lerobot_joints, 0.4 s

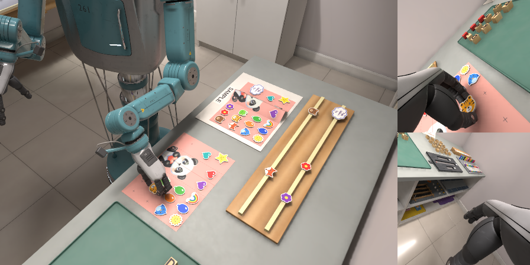R joints 27 10 -29 122 1 -104 31, 457 -121 171, 0 0 -100, 100 0 0, 96, tips 15 -12 123, 21 106 124, 4 106 125. L joints 23 12 -15 87 -21 -96 78, 492 327 22, 0 0 -100, -35 -94 0, 28, tips 15 -24 124, 21 -67 125, 5 -66 125. Torso joints 359. Base. Camera 915 604 781, -65 -22 -73, -32 95 0
{"right_j1.pos": 27.0, "right_j2.pos": 9.9, "right_j3.pos": -29.3, "right_j4.pos": 122.1, "right_j5.pos": 1.1, "right_j6.pos": -104.3, "right_j7.pos": 31.0, "right_grip.pos": 100, "right_thumb_x.pos": 15.0, "right_thumb_y.pos": -12.0, "right_thumb_z.pos": 123.1, "right_index_x.pos": 21.2, "right_index_y.pos": 105.6, "right_index_z.pos": 124.3, "right_middle_x.pos": 4.0, "right_middle_y.pos": 106.3, "right_middle_z.pos": 125.3, "left_j1.pos": 23.1, "left_j2.pos": 11.8, "left_j3.pos": -14.9, "left_j4.pos": 87.4, "left_j5.pos": -21.2, "left_j6.pos": -96.0, "left_j7.pos": 78.1, "left_grip.pos": 29, "left_thumb_x.pos": 15.0, "left_thumb_y.pos": -23.7, "left_thumb_z.pos": 124.2, "left_index_x.pos": 20.6, "left_index_y.pos": -66.7, "left_index_z.pos": 125.2, "left_middle_x.pos": 4.6, "left_middle_y.pos": -66.3, "left_middle_z.pos": 125.4, "t1.pos": 359.5, "forward.pos": 0.0, "left.pos": 0.0, "turn_left.pos": 0.0}

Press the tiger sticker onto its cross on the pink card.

{"right_j1.pos": 26.9, "right_j2.pos": 9.9, "right_j3.pos": -29.3, "right_j4.pos": 122.1, "right_j5.pos": 1.1, "right_j6.pos": -104.2, "right_j7.pos": 31.0, "right_grip.pos": 100, "right_thumb_x.pos": 15.0, "right_thumb_y.pos": -12.0, "right_thumb_z.pos": 123.1, "right_index_x.pos": 21.2, "right_index_y.pos": 105.6, "right_index_z.pos": 124.3, "right_middle_x.pos": 4.0, "right_middle_y.pos": 106.3, "right_middle_z.pos": 125.3, "left_j1.pos": 23.3, "left_j2.pos": 12.1, "left_j3.pos": -15.9, "left_j4.pos": 86.6, "left_j5.pos": -20.5, "left_j6.pos": -95.7, "left_j7.pos": 79.2, "left_grip.pos": 14, "left_thumb_x.pos": 15.0, "left_thumb_y.pos": -24.7, "left_thumb_z.pos": 124.2, "left_index_x.pos": 20.6, "left_index_y.pos": -65.7, "left_index_z.pos": 125.2, "left_middle_x.pos": 4.6, "left_middle_y.pos": -64.4, "left_middle_z.pos": 125.1, "t1.pos": 360.0, "forward.pos": 0.1, "left.pos": 0.0, "turn_left.pos": 0.0}
